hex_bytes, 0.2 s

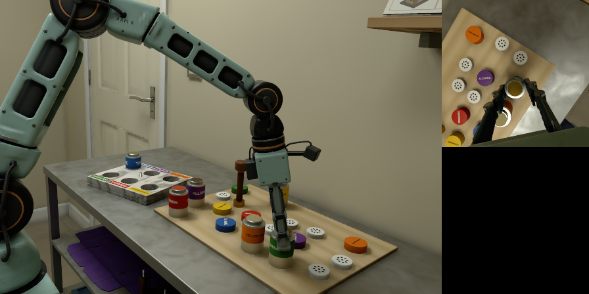R 143 371 744, 22 98 -1, -5 0 -100, 48. Base. Camera 450, 1 25 97, 100 -5 0

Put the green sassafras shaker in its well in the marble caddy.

83F7FD6EA800800800C06800800800
